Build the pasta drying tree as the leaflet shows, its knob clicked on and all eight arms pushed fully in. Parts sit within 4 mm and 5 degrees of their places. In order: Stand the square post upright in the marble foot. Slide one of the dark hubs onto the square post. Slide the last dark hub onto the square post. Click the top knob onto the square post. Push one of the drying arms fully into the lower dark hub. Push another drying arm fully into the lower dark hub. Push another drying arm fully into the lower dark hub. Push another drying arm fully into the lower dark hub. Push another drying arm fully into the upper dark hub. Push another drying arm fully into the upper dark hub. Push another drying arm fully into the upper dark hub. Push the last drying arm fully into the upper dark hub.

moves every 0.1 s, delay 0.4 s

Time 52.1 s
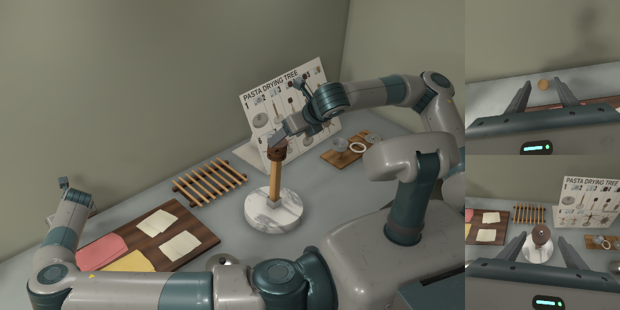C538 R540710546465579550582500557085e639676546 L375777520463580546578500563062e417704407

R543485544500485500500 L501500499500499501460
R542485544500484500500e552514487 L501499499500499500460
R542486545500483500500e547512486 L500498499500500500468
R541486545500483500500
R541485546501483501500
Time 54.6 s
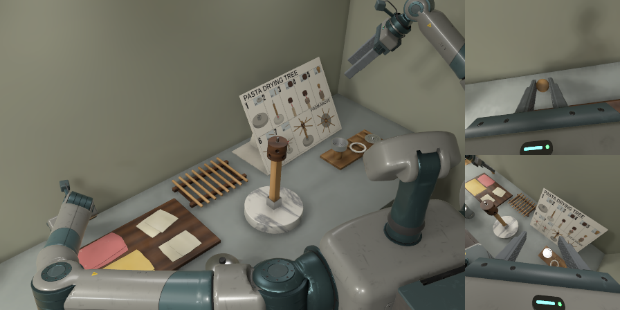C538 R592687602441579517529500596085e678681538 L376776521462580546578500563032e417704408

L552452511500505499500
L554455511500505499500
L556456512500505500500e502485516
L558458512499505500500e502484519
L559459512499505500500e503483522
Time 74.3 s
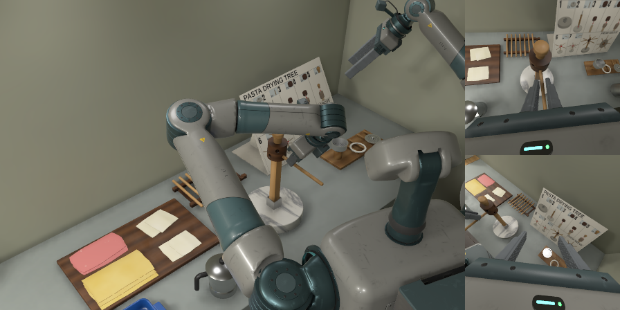C538 R592687603441579517529501596085e678681538 L545723536477584550575483563018e477662489

L465474539497500501500
L462494545497500501500
L461509549497501501500
L461523550497501500500
L463532549498501501500
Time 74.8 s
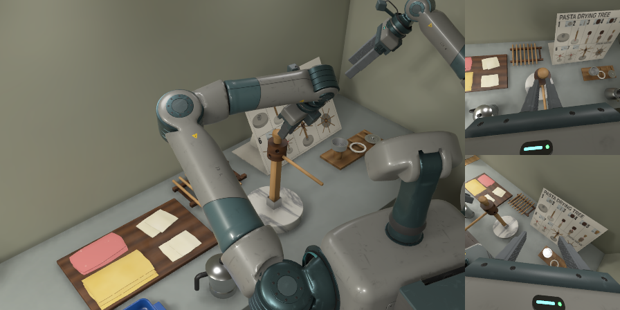C538 R592687602441579517529500596085e678681538 L537703543477586546576486564018e473652483

L465540545498500501500
L468545542498500501500
L470549539498500501500
L471552537498501501500
L472555534498501501500
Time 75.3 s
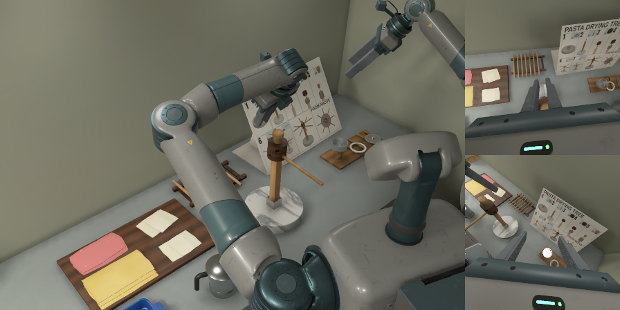C538 R592687603441579517529500596085e678681538 L519711566477588541576491564018e469662485

L473557532498500500500
L475559530498500500500
L476560528498500501500
L478561526498501501500
L479562525498501501500
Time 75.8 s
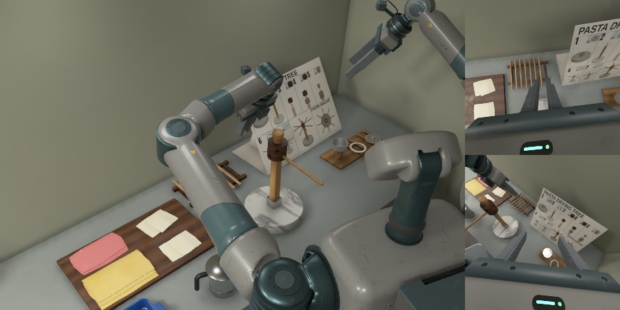C538 R592687603441579517529500596085e678681538 L507733582476590536576494564018e470677490

L479561523498501501500
L481558520498500501500
L485548515
L489536510499500501500
L494521505
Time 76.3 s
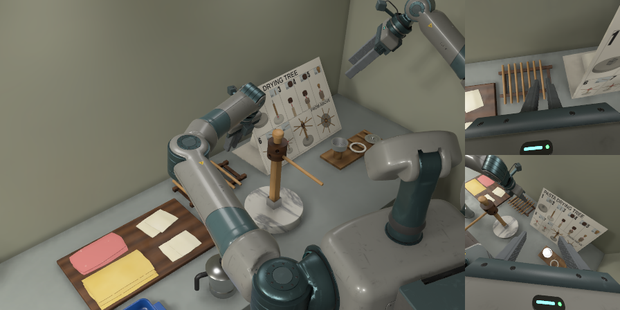C538 R592687603441579517529500596085e678681538 L498756593476592532577498564018e474689494

L498509501500501500500
hold
hold
hold
hold
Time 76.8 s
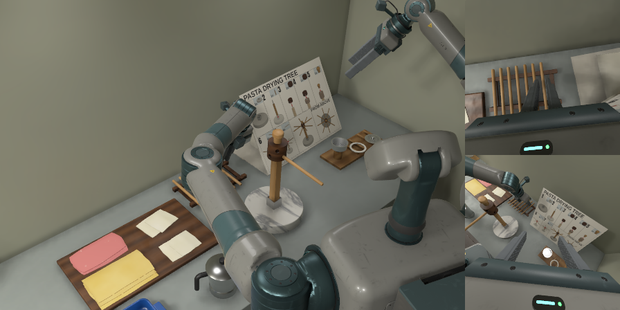C538 R592687603441579517529500596085e678681538 L493774599475592530577500564018e482701497

hold
L496508503
L493517507
L492525507
L494526505
L497523501501501501500
L498519499
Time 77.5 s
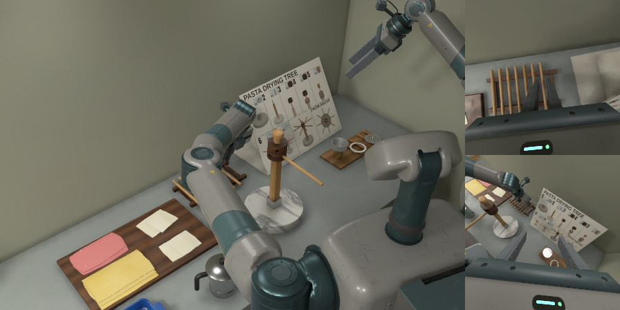C538 R592687602441579517529500596085e678681538 L492775599475592530577500564018e483703498

L500512498
hold
L500501499
hold
L500499498500500500482
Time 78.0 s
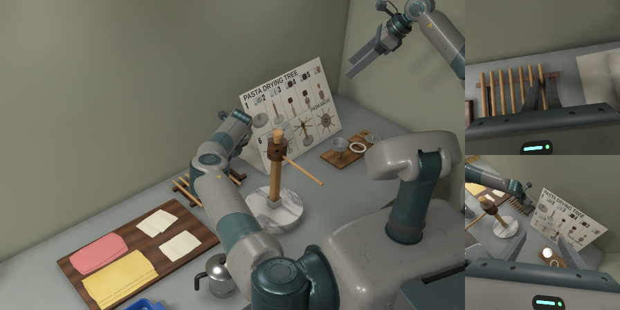C538 R592687603441579517529500596085e678681538 L490786601475592530578500563018e486709499

hold
hold
hold
hold
hold
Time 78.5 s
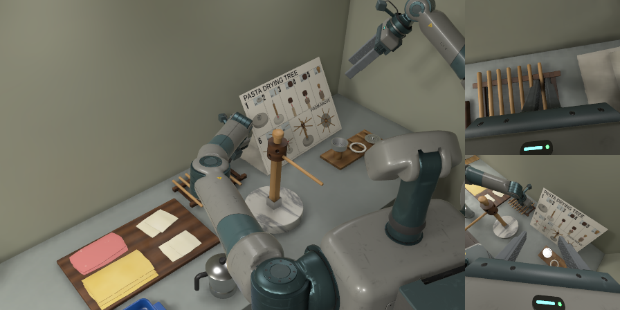C538 R592687603441579517529500596085e678681538 L490787602475592531578500563009e487710499

L500487498
L500475498500502500500
L502460497500507501500
L504451495500513501500
L508444494500518502500
Re497501501 L511439494500521502500e481464493
L514437494500522502500
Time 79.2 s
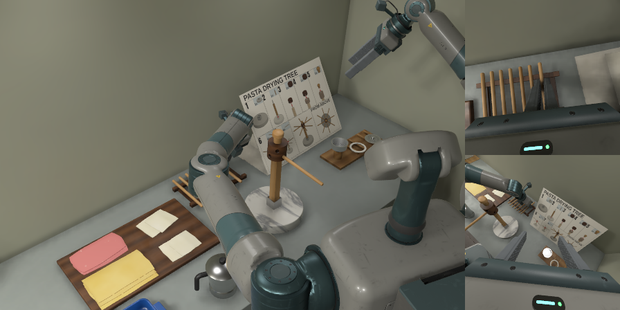C538 R592687603441579517529501596085e678681538 L490782602475592531578500562009e486708499

L517436495500523502500
L521436495500523502500
L524436496500524503500
L530438496500524503500
L534440496500524503500
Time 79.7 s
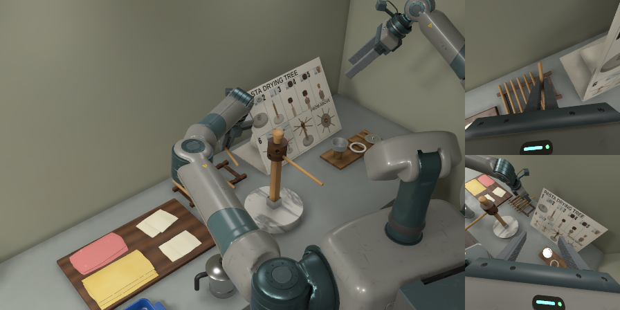C538 R592687602441579517529501596085e678681538 L496755600482591538594503535009e475690494

L540443496500523503500
L544446495500523503500
L551452494500523503500
L555459492501523502500
L561469490501523502500
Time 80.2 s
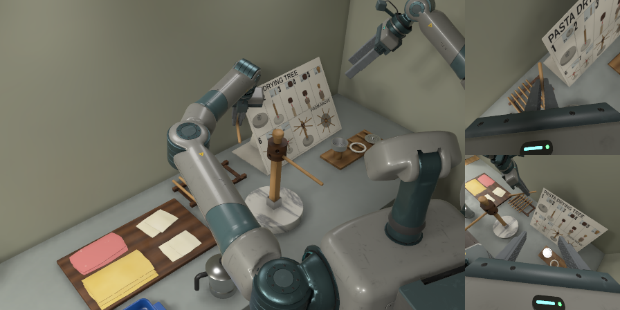C538 R592687602441579517529500596085e678681538 L508729599493590543600508501009e476677493

L564479486501523502500
L566491482500524503500
L564503477500524503500
L559516471500524503500
L553525466500523502500
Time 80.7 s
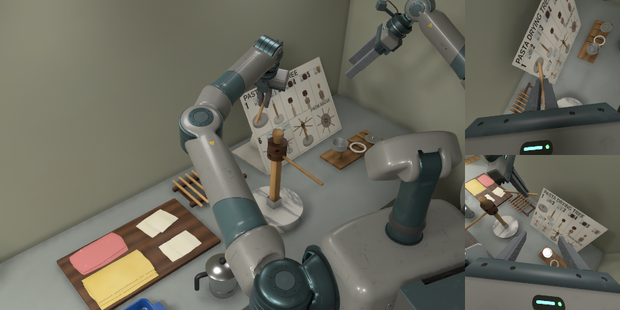C538 R592687602441579517529501596085e678681538 L530714596503590544595512471009e483670494

L544531462500523502500
L535533461500521502500
L524529466500518502500
L515522473500513501500
L507513484
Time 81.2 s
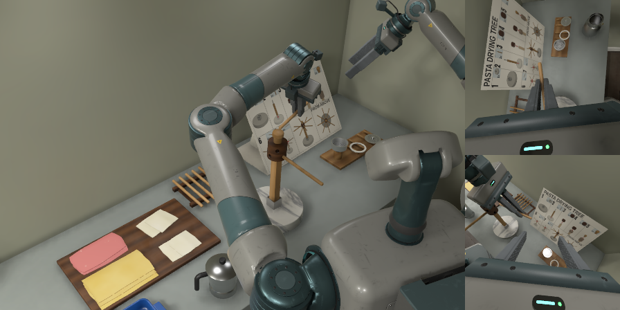C538 R592687603441579517529501596085e678681538 L557720584514590541576517438009e488672497

L503506492499503500500
L500501497
hold
hold
hold
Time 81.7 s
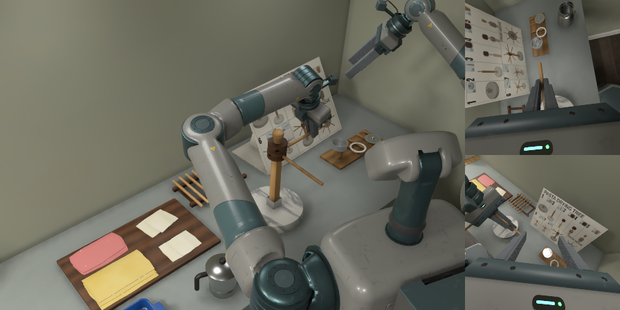C538 R592687602441579517529500596085e678681538 L564729574520590539564518425009e484677497

hold
L495498495
L491498491
L488497489
L488497489
L488497489500500499500
L488498489
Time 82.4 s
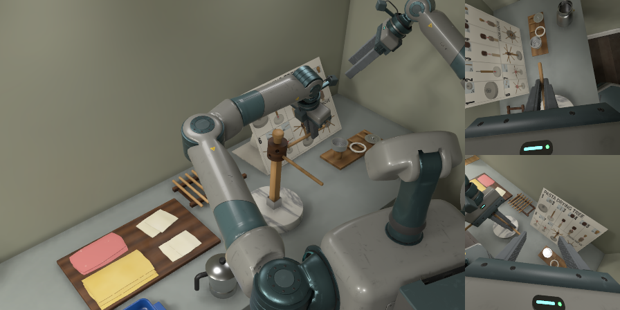C538 R592687603441579517529501596085e678681538 L564729574519590538563518425009e484677497

L488498489501501498500
L490498490
L493499494500500500500
L499500497499500501500
L501502500498500502500
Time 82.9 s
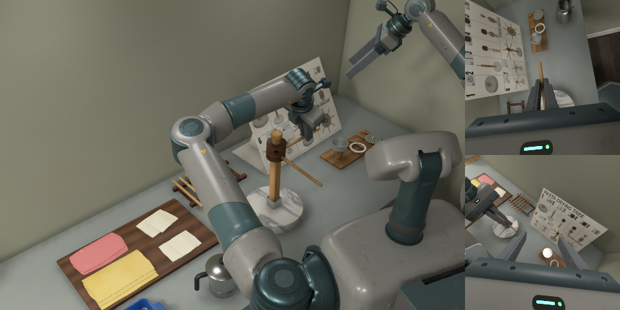C538 R592687603441579517529501596085e678681538 L559728570520590538564518425009e478677494

L502502501498500502500
hold
L501500500
L500499499
hold
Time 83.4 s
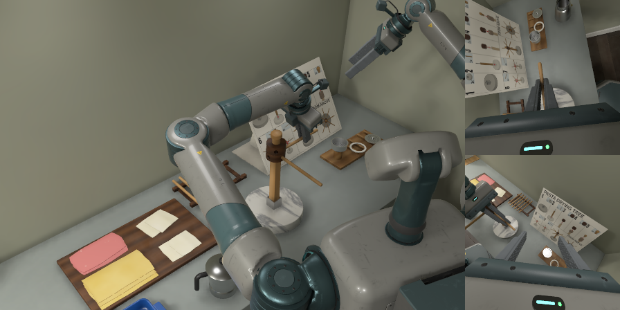C538 R592687603441579517529501596085e678681538 L558729568520591537563517424009e475677493

hold
L499499498501500500512
hold
hold
L500499499500500500500
hold
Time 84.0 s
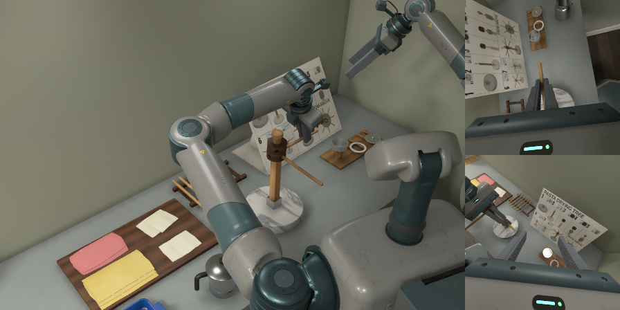C538 R592687602441579517529500596085e678681538 L558729569519591537563517424009e477677493

L500499499
hold
hold
L498487496
L497475495500499500497
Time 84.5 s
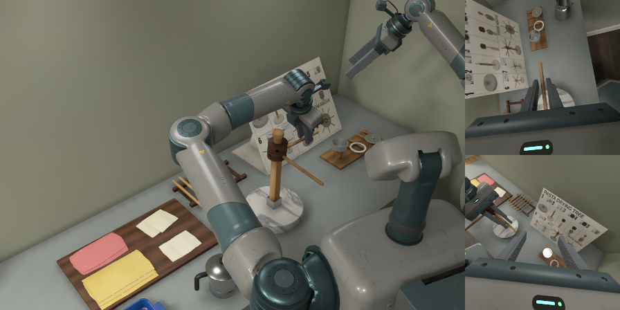C538 R592687602441579517529500596085e678681538 L558729569519591537563518424021e477677493

L494464495501497500500
L489461497501493499500
L479459504502487498500
L469458511503482497500
L458463520504479497500e492479489
L450472525504477497500
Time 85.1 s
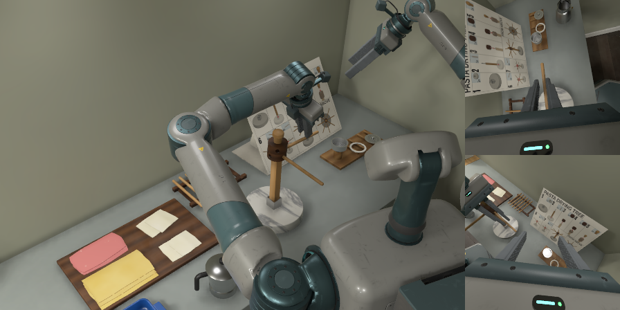C538 R592687602441579517529500596085e678681538 L556720568518591538565518426018e476671492

L445486528504476497500
L444500528504476496500
L445515526505476497500
L447526523505476497500
L452535520505476497500
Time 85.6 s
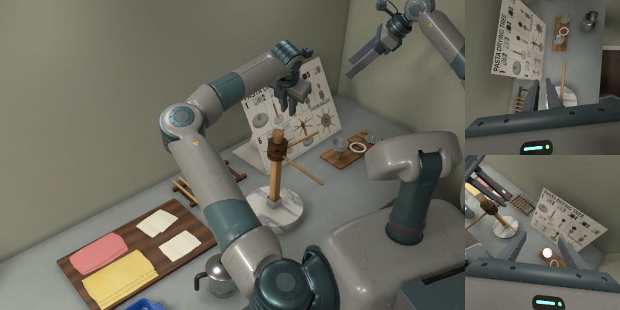C538 R592687602441579517529500596085e678681538 L542706575511588546583517447018e473664488

L455540517504476497500
L459544515505476497500
L462548512505476497500
L464551510505476497500
L466552508505476496500
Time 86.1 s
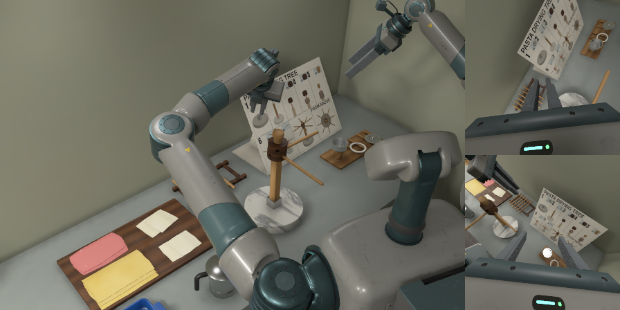C538 R592687603441579517529500596085e678681538 L519715586498585553597515480018e467668486

L468554507504476496500
L470556505504476497500
L471557504504476497500
L472558503505476497500e509535509
L473557501505477497500
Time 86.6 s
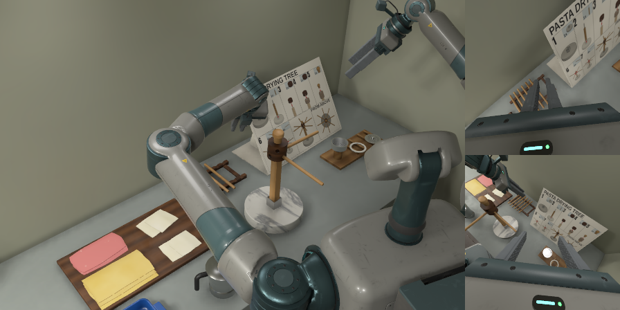C538 R592687603441579517529500596085e678681538 L504737592483582554598510517018e464680487

L476555500504478497500
L481546499503482498500
L486535499503486498500
L492519499
L496508499
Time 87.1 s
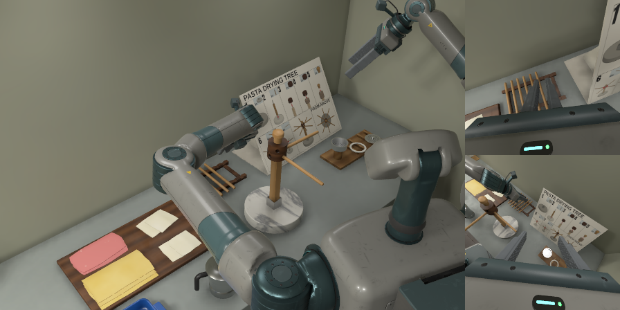C538 R592687603441579517529500596085e679681538 L492761594468580550587503550018e465695489

hold
hold
hold
hold
hold
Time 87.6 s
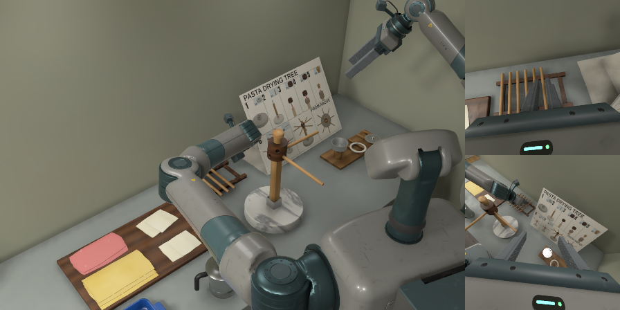C538 R592687603441579517529500596085e679681538 L487773594463580547578499563018e468704490

L496507503500499500500
L493516506
L492524507499499501500
L494525505
L497523501
L498519499
L500513498
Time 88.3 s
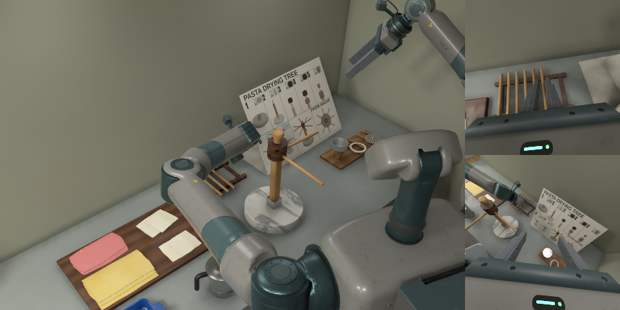C538 R592687602441579517529500596085e679681538 L486777596462580547577500563018e469705491

L499506499
hold
hold
hold
L500499498500500500482
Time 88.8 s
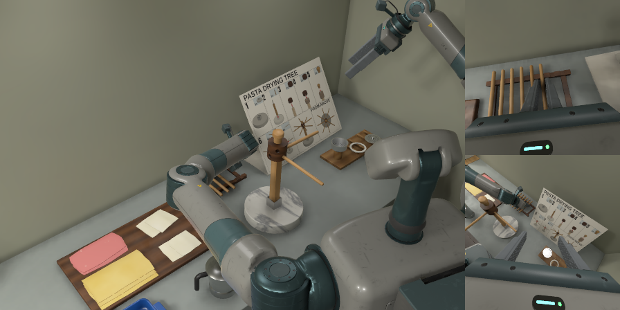C538 R592687602441579517529500596085e679681538 L485786597461580546577501564018e472711492

hold
hold
hold
hold
hold
L500487499
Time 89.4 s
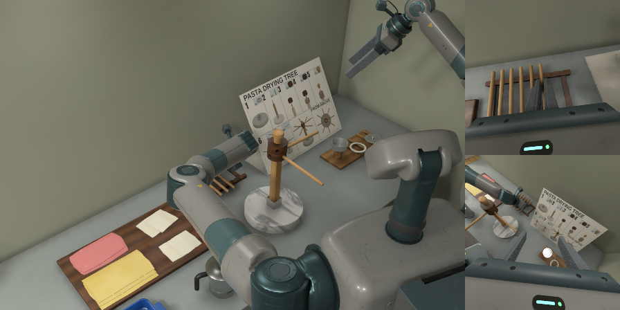C538 R592687603441579517529500596085e679681538 L485786597461580546577501564009e472712492

L500477499501502500500
L500468498501506500500
L501468496500511501500
L502466494500516502500
L504463493500520502500e474476485
L505461489500522502500
L506460485500523502500
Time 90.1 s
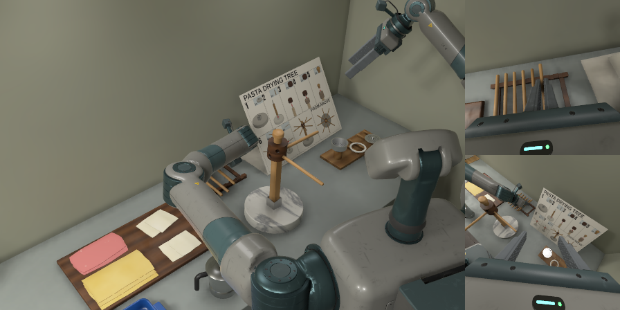C538 R592687603441579517529501596085e679681538 L485779597463579548580501561009e470708491

L507461480500524503500
L507462476500524503500
L509464471500524503500
L510466467500524502500
L512469463500524502500e472480470
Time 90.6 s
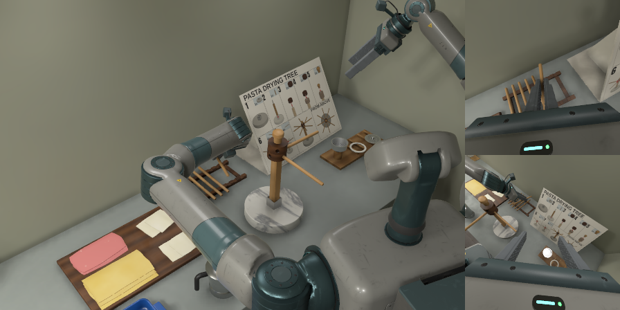C538 R592687602441579517529501596085e678681538 L487762592477578558595504531009e456696482

L513471460499524503500
L515473457499524503500
L517476455499524503500
L519477454500524502500
L521479453500524502500
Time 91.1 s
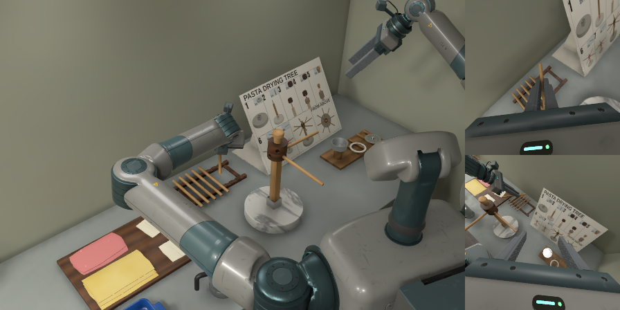C538 R592687602441579517529501596085e678681538 L491749580494577564600509500009e445690471

L523480452500524502500e483490471
L524480452499524503500e486489474
L526481452499525503500e489489477
L527481453499525503500e490491479
L528482454499524502500e492492482
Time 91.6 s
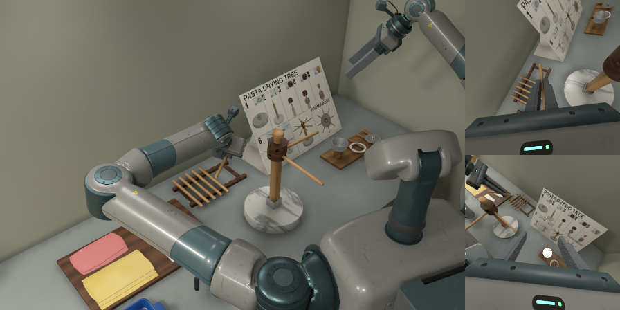C538 R592687602441579517529501596085e679681538 L499739561512577563593513466009e434683457

L528483457500522502500e494492485
L523486465500518502500
L518490474500514501500
L510494485499508501500
hold
